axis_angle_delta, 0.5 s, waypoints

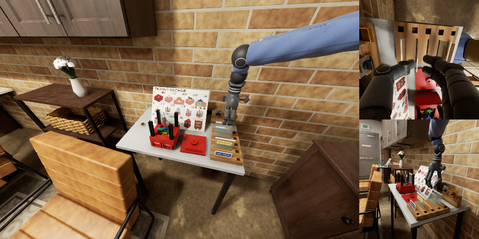R 725 -245 142, -8 2 -100, -98 17 9, 16, tips 0 -20 177, 15 18 178, -15 19 178. Base. Head 4 37. Camera 136 -7 585, 80 6 -60, 7 -100 -1

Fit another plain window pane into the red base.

position: -0.1 -1.5 -0.4; rotation: -0.97 0.25 0.03 0.3; gripper: 1.6; thumb: 0.0 0.0 0.0; index: 0.0 0.0 0.0; middle: 0.0 0.0 0.1
base: 0.0 0.0 0.0
